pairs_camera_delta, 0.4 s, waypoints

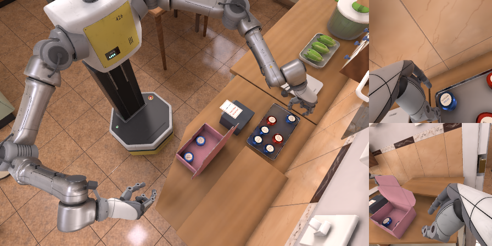R -129 232 696, 40 -29 87, 85 48 -23, 16, tips 15 28 134, 17 73 135, 7 47 80, -11 43 71. L 531 -57 930, 6 45 89, -88 -39 26, 31, tips 13 -18 134, 17 -83 135, 7 -47 80, -11 -43 71. Base. Camera 896, -1 -43 -90

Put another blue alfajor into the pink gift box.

R: position x=+0 y=-1 z=+0 grip=+1 thumb thumb_x=+0 thumb_y=+0 thumb_z=+1 index index_x=+0 index_y=+0 index_z=+0 middle middle_x=+0 middle_y=+0 middle_z=+0 ring ring_x=+0 ring_y=+0 ring_z=+0 | L: position x=+1 y=+3 z=+3 rotation rx=+0.0 ry=+0.7 rz=-0.6 grip=+1 thumb thumb_x=+0 thumb_y=+0 thumb_z=+0 index index_x=+0 index_y=+0 index_z=+0 middle middle_x=+0 middle_y=+0 middle_z=+0 ring ring_x=+0 ring_y=+0 ring_z=+0 | base forward=+0 left=+0 turn_left=+0.0
